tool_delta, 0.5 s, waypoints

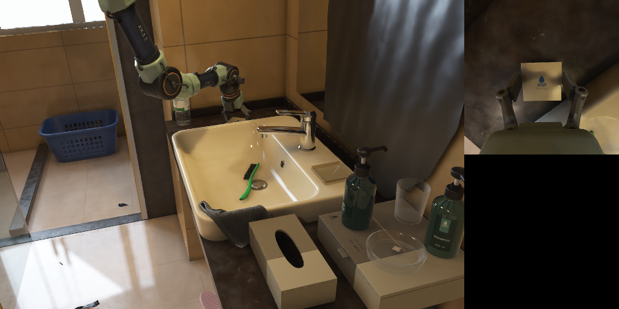R -5 631 1484, 15 91 38, 92 0 -38, 73. Base. Camera 677, -2 47 88, 100 5 0

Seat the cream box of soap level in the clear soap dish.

R534527361496506508498 B500500500
